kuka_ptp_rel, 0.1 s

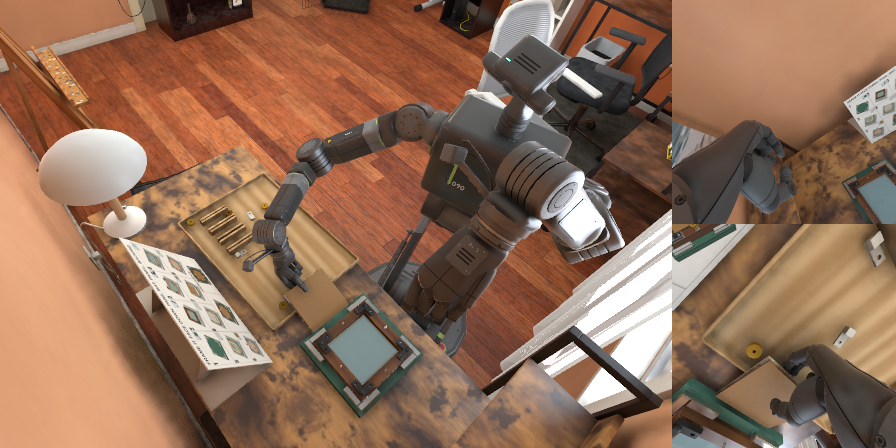R joints 29 48 -30 84 76 -89 110, 438 -285 47, 1 86 -51, -13 -50 -86, 30, tips 15 25 124, 23 69 125, 7 70 125, -10 40 66, -21 39 59. L joints 121 -1 -56 33 65 -98 18, 581 34 620, 0 0 -100, -97 25 0, 6, tips 17 -32 106, 18 -62 108, 6 -43 74, -10 -41 66, -22 -39 59. Torso joints 320. Base. Camera 893 35 1145, -53 -27 -81, -56 82 8

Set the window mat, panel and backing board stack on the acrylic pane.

R: PTP_REL {A1 -0.90, A2 0.11, A3 1.24, A4 -0.92, A5 2.11, A6 0.63, A7 -2.06}
L: GRIP(5.6)
